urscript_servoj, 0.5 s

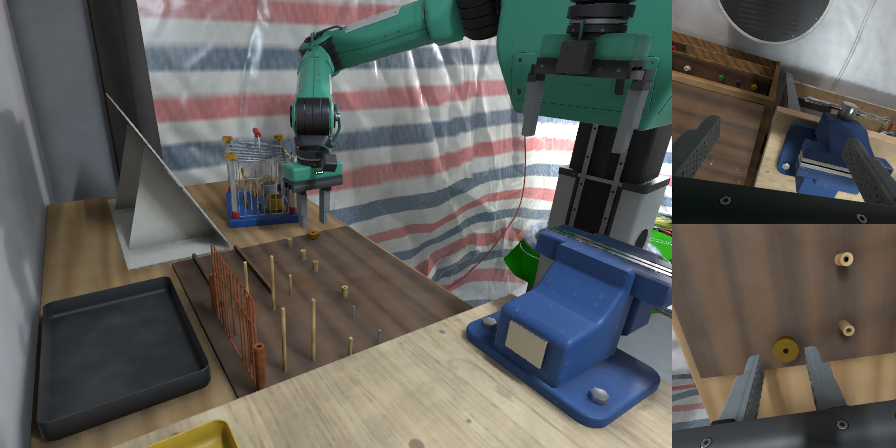R joints 56 63 -83 116 -115 76 -30, 456 -314 50, 0 0 -100, 100 -8 0, 37. L joints 86 34 -81 142 -87 97 -72, 323 100 283, 0 0 -100, 0 100 0, 110. Torso joints 749. Base. Camera 911 373 387, -55 -74 -39, -81 59 2
servoj([0.9687, 1.0970, -1.4457, 2.0284, -2.0029, 1.3254, -0.5249]) # right
rq_move(169) # right
servoj([1.4958, 0.5914, -1.4142, 2.4739, -1.5202, 1.6920, -1.2611]) # left
rq_move(0) # left
set_torso([0.749])
set_base([0.000, 0.000, 0.0000])

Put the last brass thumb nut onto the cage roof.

servoj([0.9370, 1.0762, -1.4665, 1.9832, -2.0389, 1.2722, -0.5235]) # right
servoj([1.4946, 0.5915, -1.4157, 2.4743, -1.5224, 1.6915, -1.2609]) # left
set_base([0.000, 0.000, -0.0003])
